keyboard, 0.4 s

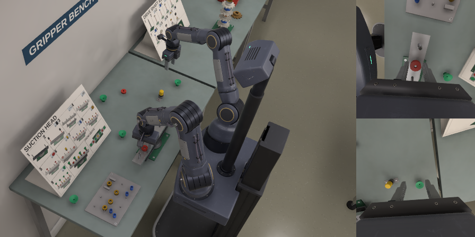R 123 1438 1533, 0 100 1, 57 -1 82, 51. L 15 1465 998, 0 100 0, -95 0 33, 37. Base. Camera 1571, 9 77 63, 99 -12 0

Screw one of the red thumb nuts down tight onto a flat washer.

L> a1 q32
